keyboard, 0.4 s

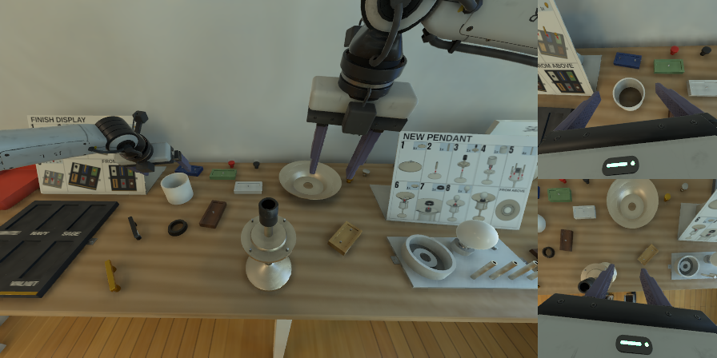R 124 225 311, 2 97 24, 98 3 -19, 60. L -347 392 535, -9 79 60, 99 0 16, 128. Base. Head 0 39. Camera 537, 0 63 78, 100 0 0

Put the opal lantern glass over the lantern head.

R> d90 r15 w31 i10 q2 l2
